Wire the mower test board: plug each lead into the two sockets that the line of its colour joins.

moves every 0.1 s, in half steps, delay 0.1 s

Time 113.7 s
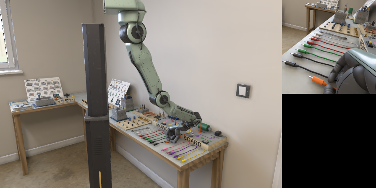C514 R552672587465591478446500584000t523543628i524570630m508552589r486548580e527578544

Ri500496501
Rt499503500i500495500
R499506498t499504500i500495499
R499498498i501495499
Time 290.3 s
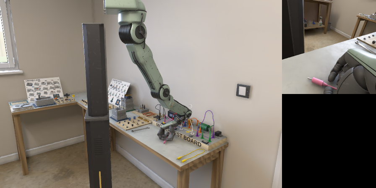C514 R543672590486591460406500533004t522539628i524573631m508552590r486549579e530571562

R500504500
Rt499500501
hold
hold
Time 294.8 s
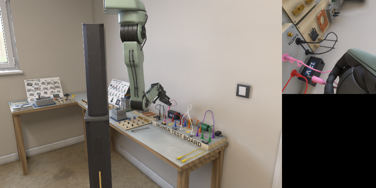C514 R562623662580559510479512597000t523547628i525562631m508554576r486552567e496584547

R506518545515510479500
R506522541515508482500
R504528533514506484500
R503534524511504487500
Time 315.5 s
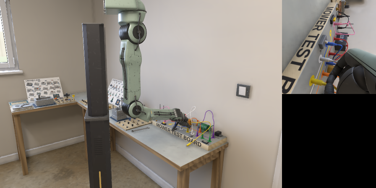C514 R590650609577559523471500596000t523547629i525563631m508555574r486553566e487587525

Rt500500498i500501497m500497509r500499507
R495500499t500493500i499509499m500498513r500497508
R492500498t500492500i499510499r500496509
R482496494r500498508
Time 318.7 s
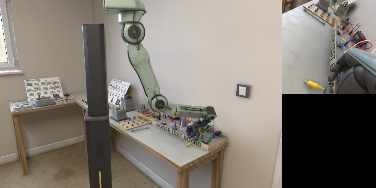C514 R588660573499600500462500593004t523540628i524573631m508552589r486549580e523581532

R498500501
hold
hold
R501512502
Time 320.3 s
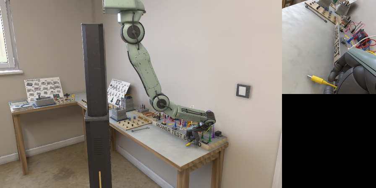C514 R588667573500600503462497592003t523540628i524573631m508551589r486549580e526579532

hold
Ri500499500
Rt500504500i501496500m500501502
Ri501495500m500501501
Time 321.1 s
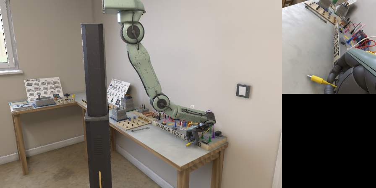C514 R588667573500600504462496592000t523545629i525566631m507551588r486549580e526580532

R503522505t500504500i501495499
R501510506t500505500i501494499
R503494505t500501499i500498499
R503480505t500504497i501495497m500501500r500500499
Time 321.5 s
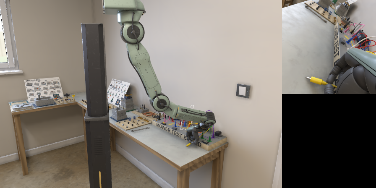C514 R588667573500600503462497593000t523546630i525564632m508551588r486549580e525580532

R503472505t501508495i502491494m500501498r500500496
R498482501t501511495i502490494m500500496
R497492499498500501500t500507497i501493496r500500496
Rt499504498i500496498m501500496r500500497
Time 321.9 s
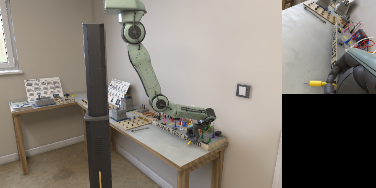C514 R588663574499600500462500593000t523547629i526562631m508552585r486549576e524580532

Rm501500496r500500497
Rm500500496r500501497
Rt500504498m500500496r500501497
Rr500501497
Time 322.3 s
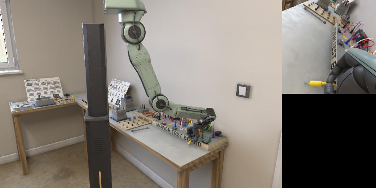C514 R588663574499600500462500593000t523547629i525562631m508552580r486549572e524580532

R500496500t500505497i501495497m500501498
R498478504503498493500t501509496i502491495r500501499
R494456509508496486500t501512494i502489493m500501499r500501499
R488436519512494481500t501513493i502487492m500501499r500501498
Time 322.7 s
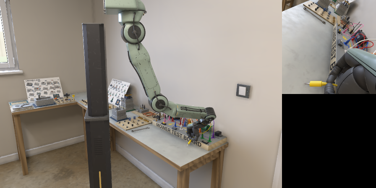C514 R588659574503600501462500592000t523547629i526562631m508553578r486550570e520582531

R484426531514494477500t501515491i502485490
R480422547515494475500t502517490i502484489m500501499
R473422568517492473500i503483488
R466424586517490471500t503518489r500500501
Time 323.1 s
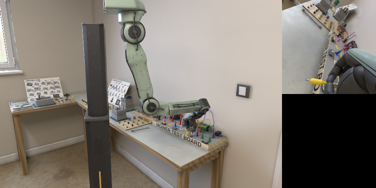C514 R585643583520597512457498590000t523549628i525562630m508554577r486551568e506585530

R459434598519492470500i504482488m500499501
R456446604519492470500t503519489i504482487
R453454608519492470500t503519488i504481486
R454464610519492470500t503520488
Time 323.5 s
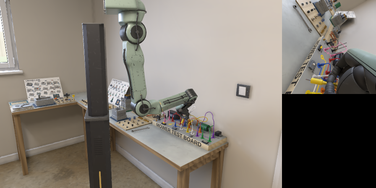C514 R577628606541588526451497587000t523549628i525562630m508553577r486551569e495587529

R454474612519490470500i504480486
R452484613521490469500t503521487i504480485
R451498616522490468500
R455520607521490469500t504521486i505479484
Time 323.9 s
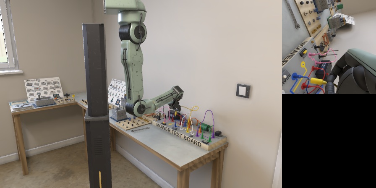C514 R568623631557572539445498583000t522549628i526562630m508553577r486551569e491587528

R461546587519492470500t504522486m500501499r500500499
R473566559513494476500i505478484
R485578525t504523485i505478483
R496574505
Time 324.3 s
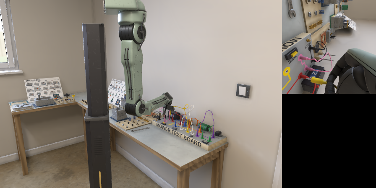C514 R561633648567555549441501581000t522550628i525562630m508554577r486551568e491587529

R500562500502498499500
R502542499502500499500i505477483m500500499
R499520498t505521487i505478484r500501499
Rt504519488i504480486
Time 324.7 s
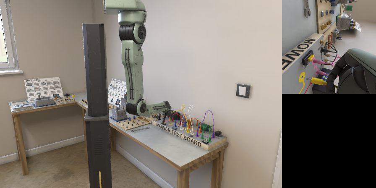C514 R561644648568554550441500581000t522550627i525562630m508554576r486551568e492587531

Rt503515491i503484489m500500498r500501498
Rt503511494i503487492m500501498
Rt502510495i502489493m500500499
Rm500500501r500500501
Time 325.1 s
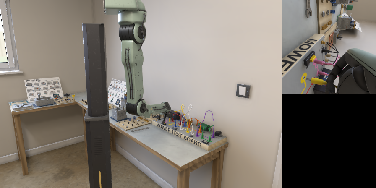C514 R561644648568554550441500581000t521549628i525562631m508555574r486552566e492587531

hold
hold
hold
R503502505
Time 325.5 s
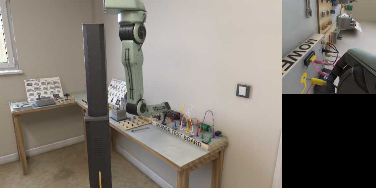C514 R561644648568554550441500581000t522549628i525562631m508554575r486552567e492587531

R503504510r500499500
R503506512
R503506512
R502504508
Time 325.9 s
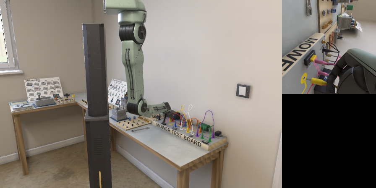C514 R562646651568554550441500581000t522549628i525562631m508555575r486552567e494587533

R500506500
R499508498
R499510498
R500510500
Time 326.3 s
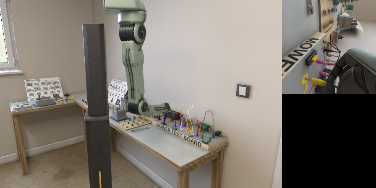C514 R562647651568554550441500581000t522549628i525562631m508555575r486552567e494587533

R500510500
hold
R500504500t503512494i503487492
Rt502510495i502489493m500499501r500500501
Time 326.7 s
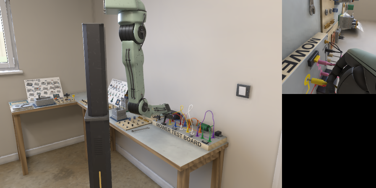C514 R562648651568554550441500581000t521549628i525562631m508555575r486552567e495587534

Rm500499502r500500502
R501502497m500499503r500499503
R501504490t502508496i501491494m500499504r500499503
R502506485t501505498i500494496m500499504r500499503
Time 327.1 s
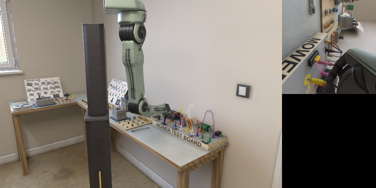C514 R562648650568554550441500581000t522549628i525562631m508553578r486551570e494587533

R502516487t501502499i500496498m500500504r500499503
R500528493i501496498m500500504r500499504
R502532496m500500504
R501534495r500499502
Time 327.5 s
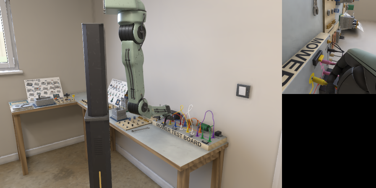C514 R562651649568554550441500581000t519548627i525563631m508552584r486549574e495586534

R499530494t504504500i501494497
R500524496t505504500i501492496
R499516498t506505500
R497506499m500500499
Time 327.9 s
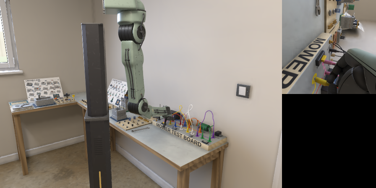C514 R562652648568554550441500581000t517549626i525564631m508552585r486549575e495587534

R497500502t506506499i502491495
R497494502i502490495r500501499
Rt506507498i502490494
R500498500t505508498
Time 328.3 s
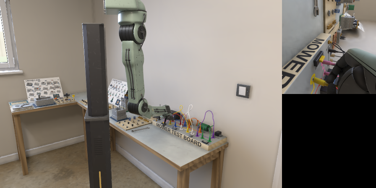C514 R562651649568555550441500581000t519548627i525562631m508552584r486550574e494587533

Rt505509497i502490494m500500499r500500499
Ri502490493m500500498r500500498
hold
Rt504504498i501494495m499500500r500500501
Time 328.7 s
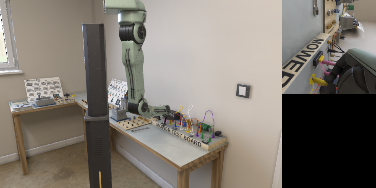C514 R562650649568554550441500581000t520549627i527563631m509552582r486550573e494587533

R499502498t503496500i498503498m499500505r500499505
Rt503491501i498510499m500500507r500499506
Rt502491502i498510500m500500503r500499505
Rt502492502i499508500m500500503
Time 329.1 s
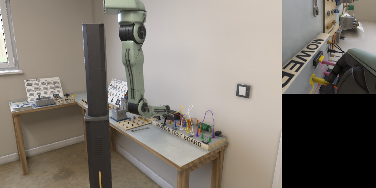C514 R562651648568554550441500581001t522542628i524571630m508552588r486548579e494587533

Rt500497501i499503500
hold
R499498498t500501500i500499500
R494496494
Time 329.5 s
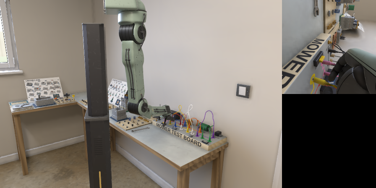C514 R562651648568554550441500581005t522538629i524574630m508552589r486548580e494587533

R489496490
R493494492
R500494496
R508496502
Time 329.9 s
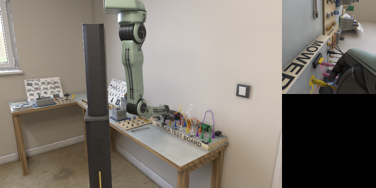C514 R560649647568554550441500581005t523539629i524574630m508552589r486548580e493587531

R514498508
hold
hold
hold
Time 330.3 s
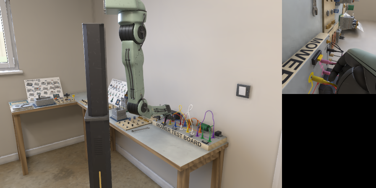C514 R562649648568554550441500581005t523539629i524574630m508552589r486548580e494587532

R500500500
Rt500501500i500499500
R498500501t500504499i501495500
hold
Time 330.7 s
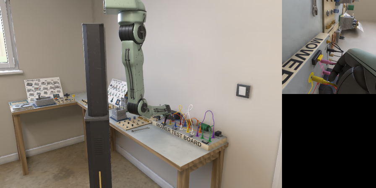C514 R562649648568554550441500581003t523540629i524572631m508552589r486548580e494587532

R498500501t500504500i501495500
R498500501i500495500
Rt500503500i500495500
Rt499503500i500495500
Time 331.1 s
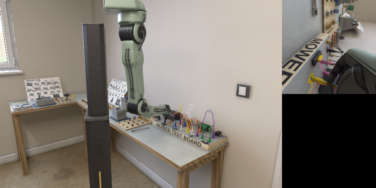C514 R562649648568554550441500581000t523544629i525566631m508552589r486548580e494587532

Rt500504500i501495500
Rt500505500i501495499
Rt500505499i500498499
Rt501505497i501494497
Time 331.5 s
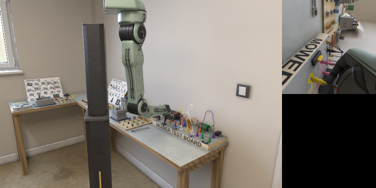C514 R562649648568554550441500581000t522546630i525564632m508552589r486548580e494587532

Rt502515491i503485490m500500497r500501497
Rt503523484i505477483m500500496r500500496
Rt504524483i505477482m500500496
R498502501t504524484m500500496r500500497
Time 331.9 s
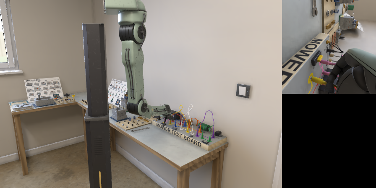C514 R562649648568554550441500581000t523548628i526562630m508552586r486548576e494587532

Rt503520487i504481486m500500496r500500497
R498510501t502516490i503484489m500500496r500500497
R502522499t502517490m500500496r500501497
R501530495t503520488i504481487m500500496r500501497
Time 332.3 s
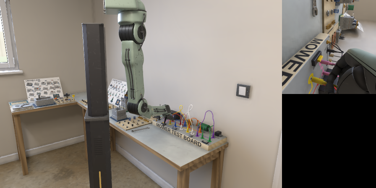C514 R562650649568554550441500581000t523548628i526562630m508552581r486549572e494587533

R500538493m500500496r500501497
R501536495t502517490i503483489m500501498
R500534493t502514493i503486492m500501500r500501499
R499528494t501511495i502488494m500501502r500501501
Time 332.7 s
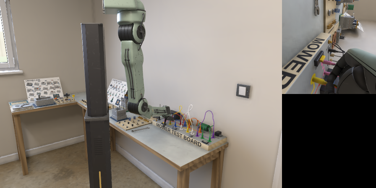C514 R562651649568554550441499581000t523549627i525563629m508553577r486550569e495586534

R498516497t501508496i502490496m500500503r500500502
R496508498t500505498i501493498m500500503r500499503
R496500498t500502499i499496499m500499504r500499503
R496496498m500499504r500499503
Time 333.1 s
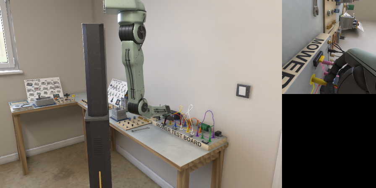C514 R562651648567555549441500581000t522548628i526562630m508553581r486550572e494587533

Rr500500503
Rm500500502r500500502
Rt502504498i501495497
Rt502505498i501494497m500501500r500500499
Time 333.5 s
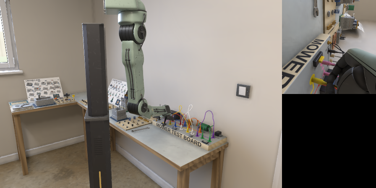C514 R562650648568554550441500581000t521548628i525562631m508552584r486549575e494587533

Rm500501498r500500498
R500498500t502506497i501493496
Rm500500498r500501498
Rt502507497i502493496m500500498
R500498500t502508496i502492495r500501498
Rm500500498
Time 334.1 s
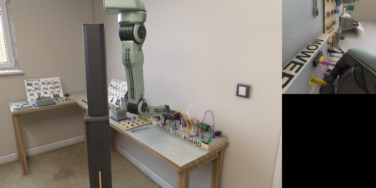C514 R562650648568554550441500581000t522548628i526562631m508553581r486550572e494587533

Rt502509496i501491495m500500498r500500498
Rt501509495i500490494
Rt501509495m500500498
Rt499507497i496494496m500500499
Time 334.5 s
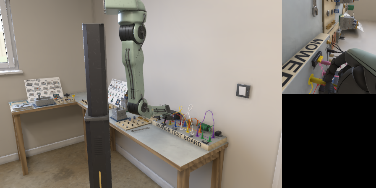C514 R562649649568554550441500581000t525548629i532561631m508553579r486550570e494587533

Rt498504498i494497498m500500502r500500501
Rm500500504r500499503
Rm500500505r500499504
Rt501504498i500495497
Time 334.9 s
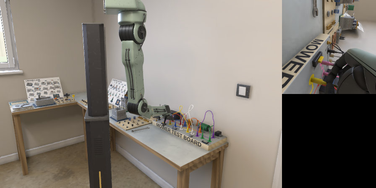C514 R561650648568554550441500581000t522548628i526562631m508553581r486550572e494587533

Rt501505497i500494496m500500501r500500501
Ri501494496m500500499r500500499
Rt502506497m500500498
R497498499t502503498i501497497m500500499
R496498498t501494500i499508499m500500503r500500503
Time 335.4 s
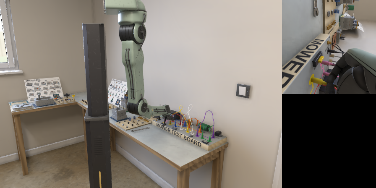C514 R562650648568554550441500581000t522548628i526562631m508553582r486549573e494587532

R496498498t500484502i497519500m500500507r500499506
R495498496t500482501i497520500r500499506
R488498491t500486500i498514500m500500503
R479496485t500494500m500500502
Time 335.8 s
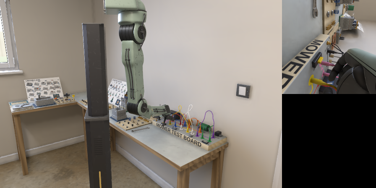C514 R560650648568554550441500581016t522532629i523581631m508553588r487548579e493587531

R474486481497500499500t501499500
R474474481493502500500
R472466482489506502500
R470464478487508501500
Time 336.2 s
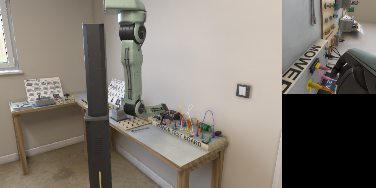C514 R555646644568556547442503581020t523529629i522584630m508553590r486548580e488587525

R470464474485508502500
R467462469485508502500
R464460464482512501500
R464456456479514501500
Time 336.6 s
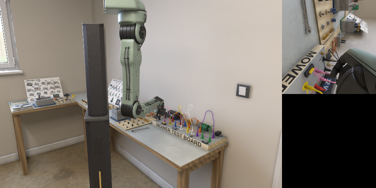C514 R547638637570562536447512584020t523529629i522584630m508553590r486548580e484587517

R472442447476516498500
R481428434471520499500
R501416429475522497500
R527410430480522494500
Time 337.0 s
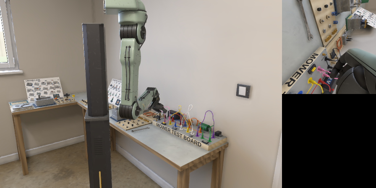C514 R542623623574566514458528586020t523529629i522584630m508553590r486548580e483586512

R552414440485522490500
R573424458490520487500
R573442477493516488500
R560464494495510491500
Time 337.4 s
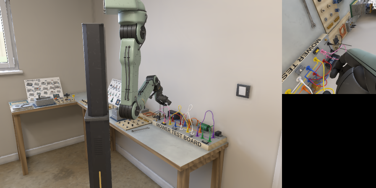C514 R555605610579561497474538589020t523529629i522584630m508553590r486548580e484587517

R539480502497506495500
hold
hold
hold
